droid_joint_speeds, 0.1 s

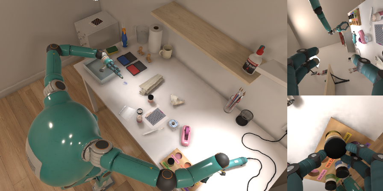R joints 90 91 -81 57 -69 88 -45, 470 -600 97, -14 10 -99, -85 -51 7, 29, tips 0 -24 144, 12 27 146, -12 18 145. L joints 72 90 -60 103 9 59 51, 468 169 257, 0 -100 0, 34 0 -94, 60, tips 0 39 145, 12 -38 146, -12 -38 147. Torso joints 401. Base. Camera 7 -601 1305, 38 42 -82, 77 -64 3

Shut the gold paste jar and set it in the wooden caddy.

[-0.10, -0.05, -0.01, -0.04, 0.03, -0.09, -0.04, 0.89, 0.000, 0.000, 0.000, 0.000, 0.000, 0.000, 0.000, 0.000, 0.000, 0.00, -0.01, 0.00, 0.00, 0.00, 0.00, 0.00, 0.52, 0.000, 0.000, 0.000, 0.000, 0.000, 0.000, 0.000, 0.000, 0.000, 0.000, 0.000, 0.000, 0.00]
